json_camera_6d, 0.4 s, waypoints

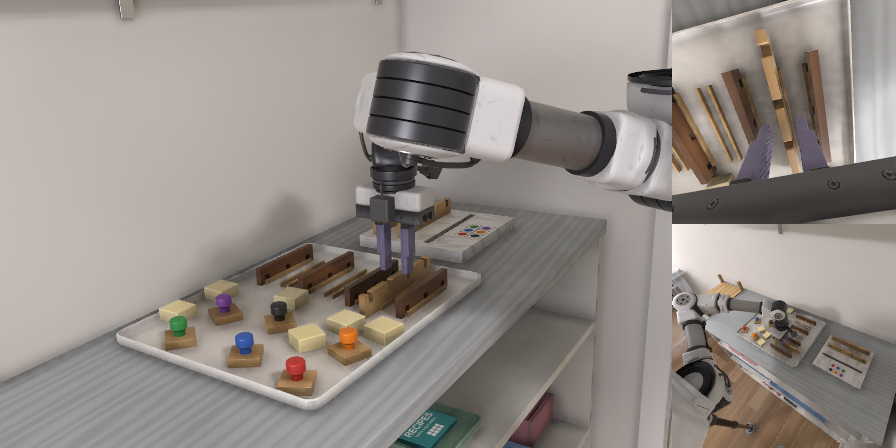R 93 60 1079, 5 96 29, 81 12 -57, 27. Base. Camera 435, -6 -95 -29
{"arm": {"position": [0.093, 0.060, 1.079], "rotation": [0.583, -0.262, 0.769, 0.811, 0.124, -0.572], "gripper": 0.027}, "base": [0.000, 0.000, 0.000]}

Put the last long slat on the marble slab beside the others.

{"arm": {"position": [0.094, 0.083, 1.086], "rotation": [0.583, -0.262, 0.769, 0.811, 0.124, -0.572], "gripper": 0.000}, "base": [0.000, 0.000, 0.000]}
